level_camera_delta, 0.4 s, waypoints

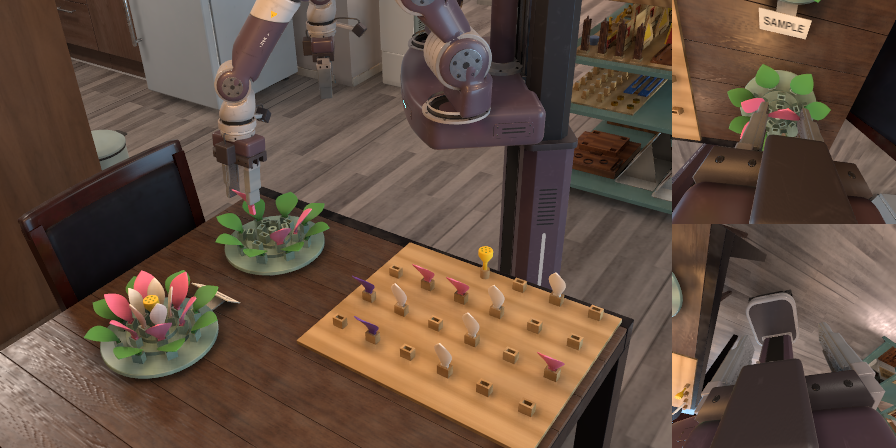R -70 660 1636, 0 100 0, 1 0 100, 94. L -231 706 1225, -6 100 -8, -79 0 62, 43. Base. Camera 872, -4 54 84, 100 7 0

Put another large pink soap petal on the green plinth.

R500500500 L501537499501500503490 B500500500
